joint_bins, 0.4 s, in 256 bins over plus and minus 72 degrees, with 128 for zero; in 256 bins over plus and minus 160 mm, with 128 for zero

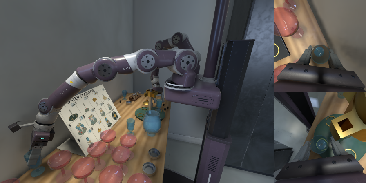R joints 20 38 54 83 23 39 6, 272 -205 104, -39 41 -82, 74 67 -2, 67. L joints 37 89 0 41 -25 30 -131, 535 611 93, 17 40 -90, 92 -39 0, 53. Torso joints 848. Base. Camera -31 761 507, 45 -84 -30, -88 -48 1

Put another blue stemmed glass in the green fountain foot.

130 112 123 137 119 130 136 182 127 102 133 148 128 133 139 118 128 128 128 128
